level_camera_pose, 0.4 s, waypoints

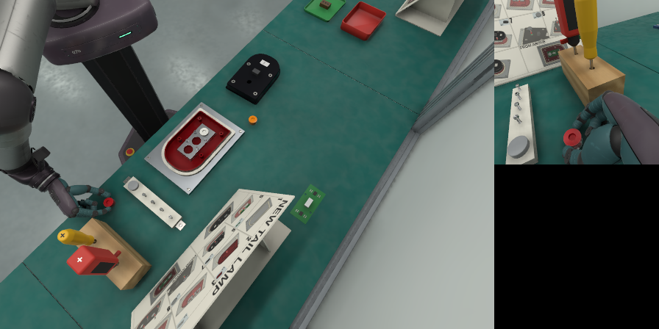R -409 732 189, 69 71 16, 22 0 -97, 14, tips 15 26 124, 15 68 125, 7 44 75, -10 40 66, -21 39 60. Base. Camera 753, 0 92 39, 100 0 0
R398683297569571516522500403014t500500500i500500500m500500500r500500500l500500500 B500500500

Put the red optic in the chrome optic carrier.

R405674303567571523533499405000t500507499i500492499m500500498r500500498l500500498
